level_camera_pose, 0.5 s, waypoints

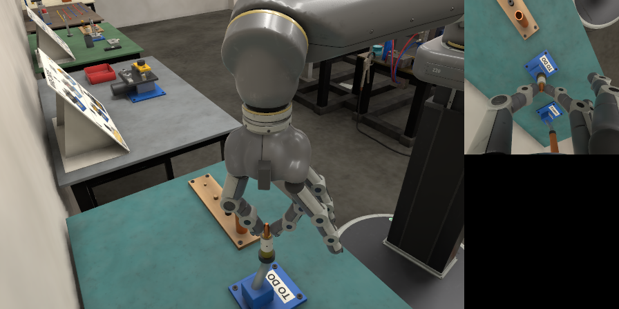R 32 376 371, 0 100 1, 99 0 -14, 8, tips 0 -17 176, 30 95 176, 0 14 178, -30 99 175. Camera 561, -3 55 83, 100 6 0
R508594343500600501599500486008t500500500i500500500m500500500r500500500

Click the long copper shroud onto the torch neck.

R507589345500600501599500488039t500485499i500526485m500516499r500522485
